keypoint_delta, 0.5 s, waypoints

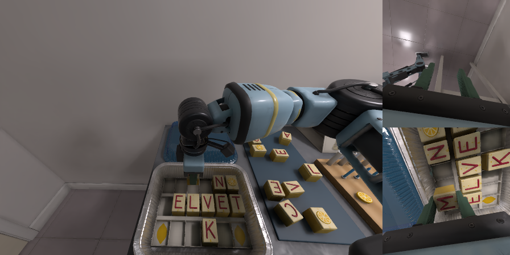R 6 360 224, 0 100 0, -1 0 -100, 42. L -415 297 59, 0 100 1, 1 -1 100, 50. Base. Head -10 38. Camera 455, 0 62 78, 100 0 0

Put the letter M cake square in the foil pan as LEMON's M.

R502538500500500496500500504 L501500500
